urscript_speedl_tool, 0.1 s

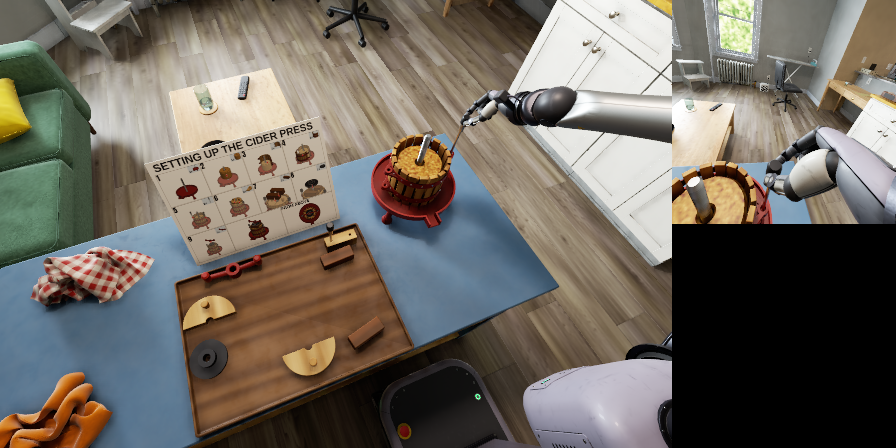R 312 557 602, -57 81 12, 20 0 98, 7, tips 13 25 105, 13 52 105, 5 38 52, -8 36 47. Base. Camera 850, 0 87 49, 100 0 0

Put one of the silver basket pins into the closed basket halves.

speedl(in_tool([-0.057, -0.002, 0.068, 0.00, 0.00, 0.00]), a=5)
rq_move(255)
set_thumb([0.000, 0.000, 0.000])
set_index([0.000, 0.000, 0.000])
set_middle([0.000, 0.000, 0.000])
set_ring([0.000, 0.000, 0.000])
set_base([0.000, 0.000, 0.00])
